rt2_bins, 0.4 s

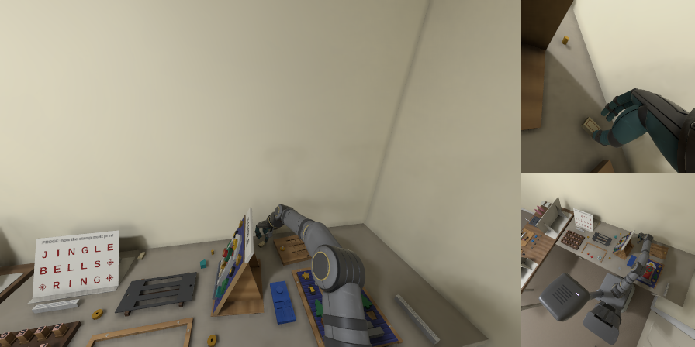R 651 28 44, 0 0 -100, 82 58 0, 27, tips 13 20 105, 20 59 106, 6 59 105. Base. Camera 31 143 643, 91 -15 -39, -17 -99 0

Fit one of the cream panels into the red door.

0 128 129 113 128 128 128 190 128 133 128 128 123 128 128 125 129 128 128 128
